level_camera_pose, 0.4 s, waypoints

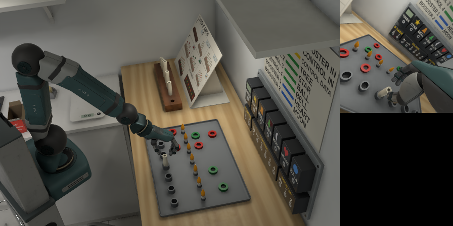R -95 1034 1019, 1 100 0, 100 -1 0, 27, tips 15 26 124, 24 68 125, 7 68 125. Base. Camera 1131, -5 64 77, 100 7 0
R476758505501600500600499500027t500500500i500500500m500500500 B500500500

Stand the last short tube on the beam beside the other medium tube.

R476768505500600500600500500021t500504501i500495500m500496501
